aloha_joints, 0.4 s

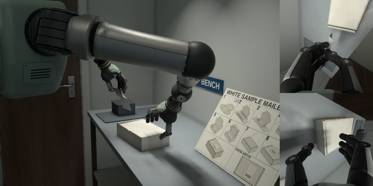R joints 75 48 -96 97 -42 11 55, 548 -94 988, 8 63 -77, 9 77 64, 70, tips 0 -45 145, 23 43 146, 0 43 147, -23 44 147. L joints 93 52 -97 121 -69 -29 149, 577 210 1096, 54 -5 -84, -84 7 -54, 0, tips 0 5 144, 23 -3 144, 0 -8 147, -23 3 144. Torso joints 868. Base. Camera -262 -962 1391, 62 75 -21, 77 -64 0
[1.628, 0.910, -1.695, 2.103, -1.198, -0.514, 2.598, 0.00, 0.000, 0.005, 0.144, 0.023, -0.003, 0.144, 0.000, -0.008, 0.147, -0.023, 0.003, 0.144, 1.310, 0.834, -1.671, 1.696, -0.734, 0.193, 0.953, 0.55, 0.000, -0.045, 0.145, 0.023, 0.043, 0.146, 0.000, 0.043, 0.147, -0.023, 0.044, 0.147, 0.868, 0.000, 0.000, 0.000]

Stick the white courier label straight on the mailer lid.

[1.628, 0.626, -1.700, 2.002, -1.260, -0.558, 2.769, 0.00, 0.000, -0.001, 0.142, 0.023, -0.003, 0.144, 0.000, 0.005, 0.141, -0.023, 0.002, 0.144, 1.264, 0.828, -1.674, 1.660, -0.690, 0.188, 0.931, 0.56, 0.000, -0.045, 0.145, 0.023, 0.043, 0.146, 0.000, 0.044, 0.147, -0.023, 0.043, 0.146, 0.869, 0.000, 0.000, 0.000]
